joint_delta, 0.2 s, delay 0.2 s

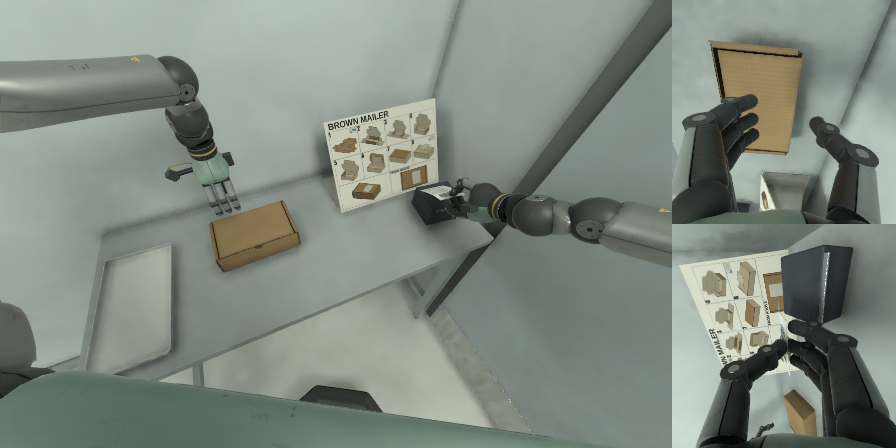R joints 95 66 -118 113 -12 -22 -84, 656 -250 172, 76 32 -56, -52 -22 -83, 0, tips 0 -4 143, 23 14 147, 0 8 146, -23 13 147. L joints 111 45 -124 84 -74 17 -22, 584 365 160, -1 0 -100, 85 53 0, 59, tips 0 39 145, 23 -38 147, 0 -38 146, -23 -37 146. Torso joints 743. Base. Camera 130 8 664, 62 7 -78, 12 -99 0

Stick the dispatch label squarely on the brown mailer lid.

R484397513554473379574500t500514492i500500500m500484492r500500500 L491477504480504506504501t500501500i500500500m500500500r500500500 T499 B500500500
